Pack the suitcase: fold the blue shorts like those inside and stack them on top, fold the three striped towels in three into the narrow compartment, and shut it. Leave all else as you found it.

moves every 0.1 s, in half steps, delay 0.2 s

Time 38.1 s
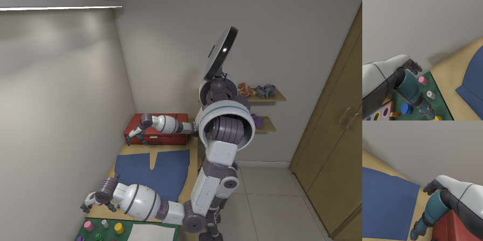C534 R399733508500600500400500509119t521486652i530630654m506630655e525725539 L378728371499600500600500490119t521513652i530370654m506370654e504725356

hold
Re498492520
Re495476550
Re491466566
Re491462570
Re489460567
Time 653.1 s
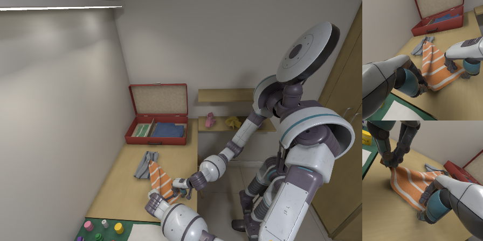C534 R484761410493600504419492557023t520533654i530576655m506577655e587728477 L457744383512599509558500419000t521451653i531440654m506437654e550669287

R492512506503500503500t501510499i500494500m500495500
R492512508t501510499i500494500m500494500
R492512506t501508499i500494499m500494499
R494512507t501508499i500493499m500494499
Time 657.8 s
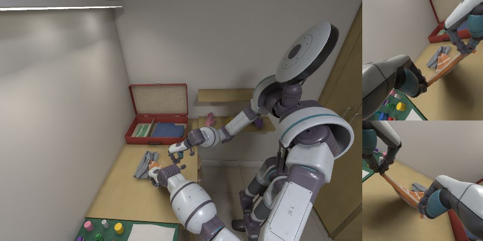C534 R481711439490599502404490527000t519549653i530557653m506564655e577717507 L457710396492599507574511434000t521451653i531440654m506437654e549662283

R472444545503492507500 L484444535505490505500
R470442544502492509500e481470541 L482444535506490508500
R468444544502492509500 L482444535506492508500
R466444544502492511500 L482446535506492510500
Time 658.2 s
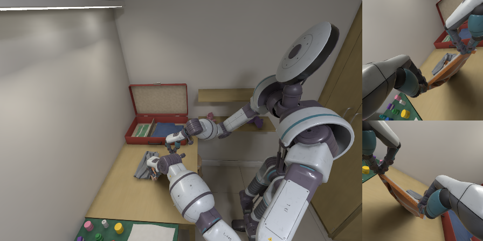C534 R475698448484599503404483520000t519549653i530557653m506564655e573712515 L454697404487599510578517440000t521451653i531440654m506437654e544661287

R464444541502492511500 L478444534506492510500
R462446541500494510500 L474446533504494509500
R458448540500494510500 L468446534504494509500e471492530
R456450541501494513500 L466450533506492510500e471494530
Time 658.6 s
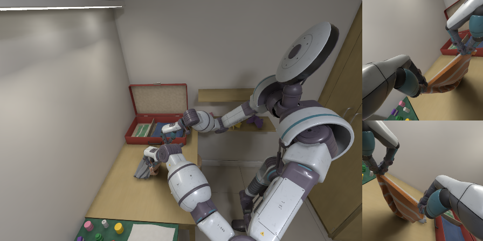C534 R467684458475597504404475513000t519549653i530557653m506564655e568704524 L449684413479597515580526446000t521451653i531440654m506437654e537661294

R452452539501494513500 L462452532506492512500e472496533
R450454538501494513500 L460456530506494512500
R447452535501494513500 L457452527506494512500
R444458532499494512500 L453460526506494510500
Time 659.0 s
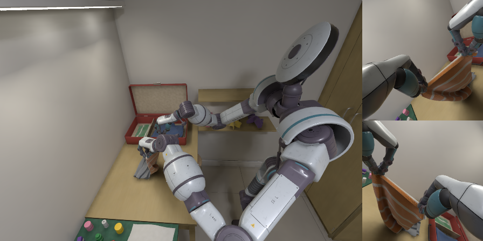C534 R458675466468595503406468509000t519549653i530557653m506564655e566700528 L442674420472595517581532451000t521451653i531440654m506437654e533660300

R440464532499496512500 L449468526506496510500
R438466531499498512500 L446468523506498512500
R441470526499500512500e484480507 L449472519504498511500
R449478519500500510500 L454480514504498509500
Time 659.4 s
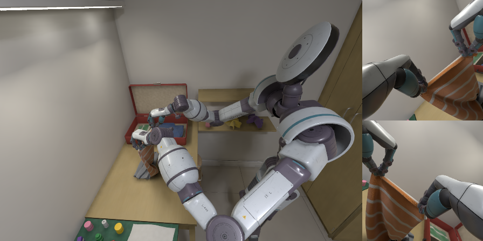C534 R444664473459591502409459504000t519549653i530557653m506564655e561693531 L430664427464591520580541456000t521451653i531440654m506437654e526659310

R460484514500500508500 L465486511
R473490510501500506500 L476492505503500505500
R487494505 L487494501501500504500
hold
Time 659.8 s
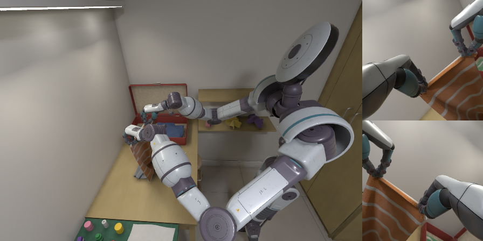C534 R435660477455589502411455504000t519549653i530557653m506564655e558690531 L421660430460589522578546457000t521451653i531440654m506437654e523658314

R498502502500500502500
hold
hold
R500502500
